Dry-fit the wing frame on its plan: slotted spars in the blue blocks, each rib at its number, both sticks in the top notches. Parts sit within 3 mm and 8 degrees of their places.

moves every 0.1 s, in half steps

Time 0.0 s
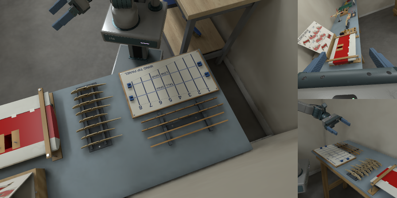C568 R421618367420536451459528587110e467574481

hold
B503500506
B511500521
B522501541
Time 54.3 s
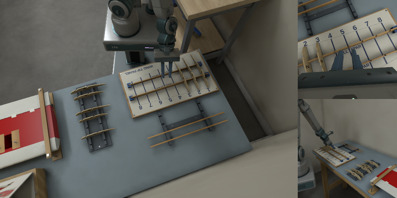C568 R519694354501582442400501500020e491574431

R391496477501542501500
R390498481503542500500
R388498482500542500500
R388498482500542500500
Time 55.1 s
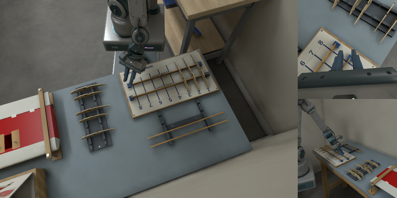C568 R476693347471583452415500552020e485574427

R385500494501542499500
R385500497503542500500
R387500498501540501500
R385504499501540501500
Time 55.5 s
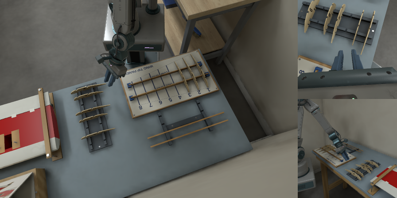C568 R450693346457583465436500577020e484575421

R385508499500540500500
R390512501500540500500
R405520502500536500500
R424528503500528500500
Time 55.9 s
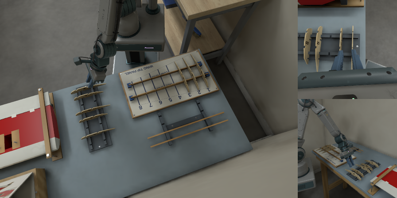C568 R428696346450584478460500592020e483579409

R453530502500518500500
R477526500
R493514501501502501500
hold
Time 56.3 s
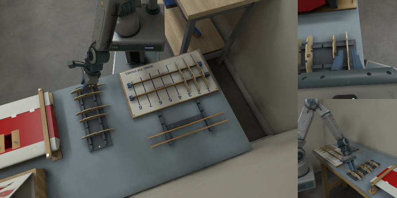C568 R421701346448584482468500595020e484583401

R500500500
hold
R501502499
R501510499
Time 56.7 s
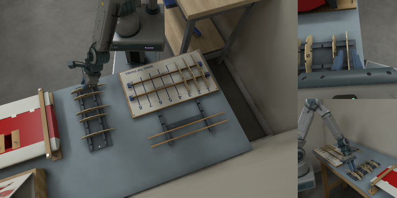C568 R421701346448584483468499595020e484583401

R501518499
R500526500
R500530500
R501528501
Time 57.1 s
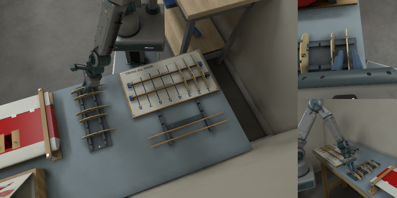C568 R421707346448584483468499595020e487586396

R501520501
R499510501
hold
R500500500
R500500500500500500480
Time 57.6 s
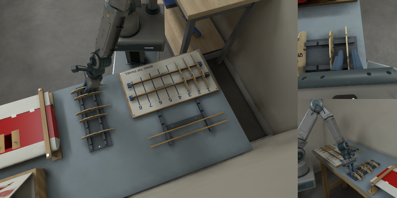C568 R421709346448584483468499595020e489588393

hold
R500500500
hold
hold
hold
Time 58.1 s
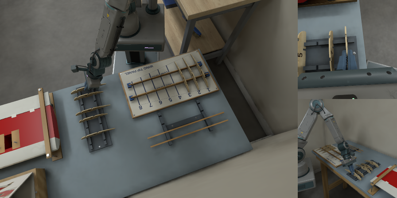C568 R421709346448583483468499595002e489588393

R500486500
R500470500
R500456500e479470544
R504450499
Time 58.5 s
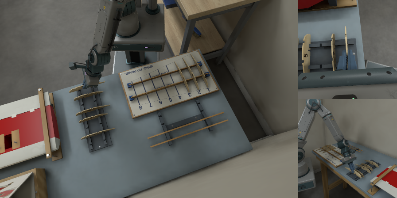C568 R422703346448584483467500595002e486585398

R520456497500492500500
R538464498500484500500
R562474500500474500500
R581480498500468500500
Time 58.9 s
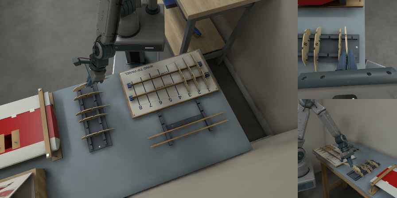C568 R431696346451584476455500589002e484579409

R592486495500464500500
R598492495500462500500
R600494498500460500500
R600496501500460500500
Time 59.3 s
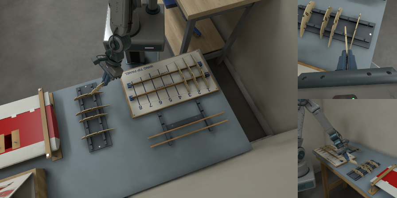C568 R449694345457583465435499576002e484576420

R599498502501460499500
R598500501501460499500
R598500504501460499500
R599500505499460499500
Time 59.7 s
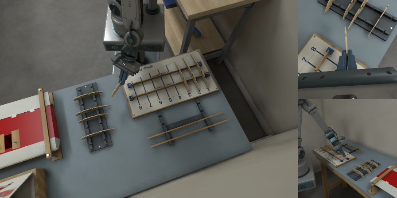C568 R471693346471584454415499552002e483574426

R599500508499460499500
R598500509500460500500e509498517
R596500511501460499500e511498514
R598500512501460499500
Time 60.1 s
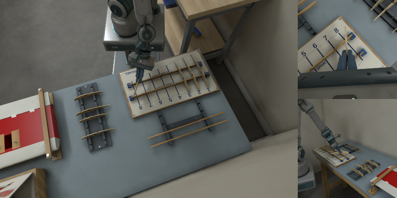C568 R491694348485584448403499526002e485574429

R596500513500460500500
R595500515500460500500
R596502516501460499500
R595502518501460499500
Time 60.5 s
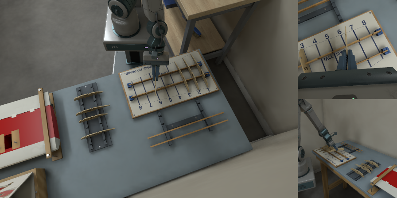C568 R511694351500584446400499498002e487574430

R593506519500460500500
R591510519499462499500
R578520518500466497500
R564526515501472499500
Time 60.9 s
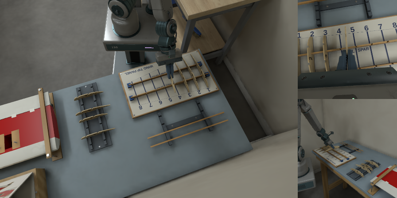C568 R527696354513584447403500475002e493575430

R537528508500484500500
R518522504500492500500
R504514501
hold
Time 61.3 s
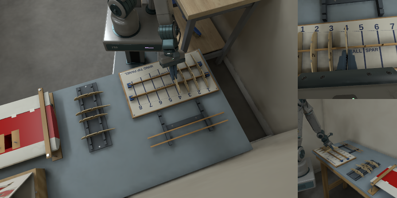C568 R532701356517584449405500468002e496577425

R500500500
hold
hold
hold
R499504499
